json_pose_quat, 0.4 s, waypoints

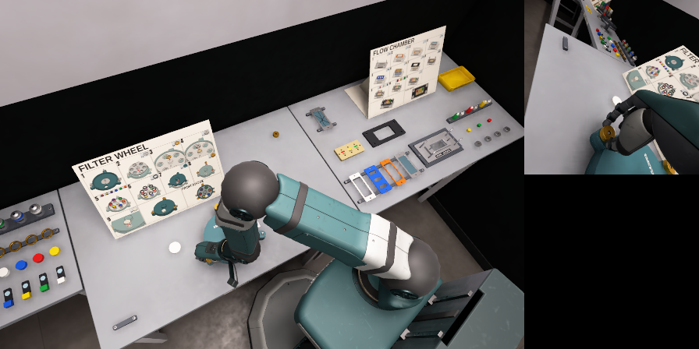R 415 236 899, 0 0 -100, 85 52 0, 3, tips 1 33 123, 22 58 125, 7 45 74. Base. Camera 178 338 1943, 31 -37 -88, -66 -75 9
{"arm": {"position": [0.415, 0.236, 0.899], "rotation": [0.000, 0.488, 0.873, 0.001], "gripper": 0.003, "thumb": [0.001, 0.033, 0.123], "index": [0.022, 0.058, 0.125], "middle": [0.007, 0.045, 0.074]}, "base": [0.000, 0.000, 0.000]}

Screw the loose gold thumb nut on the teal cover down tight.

{"arm": {"position": [0.416, 0.234, 0.900], "rotation": [0.000, 0.491, 0.871, 0.000], "gripper": 0.007, "thumb": [0.015, 0.028, 0.125], "index": [0.015, 0.064, 0.126], "middle": [0.007, 0.045, 0.073]}}
